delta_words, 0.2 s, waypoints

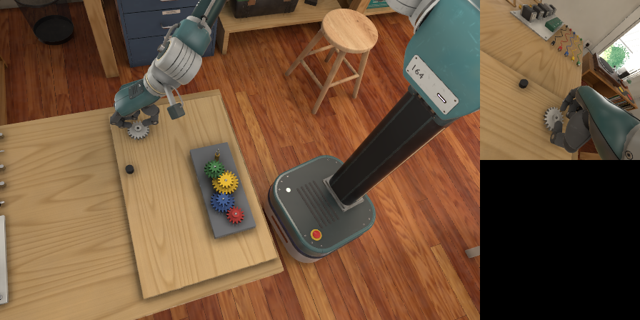R -146 737 459, 1 100 1, -98 1 -21, 12, tips 17 28 106, 18 66 107, 6 43 74, -10 40 66, -21 39 59. Base. Camera 771, 12 88 46, 99 -14 0

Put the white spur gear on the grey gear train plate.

R down 6 tipaway 0 close 1t500500500i500499500m500500500r500500500l500501499
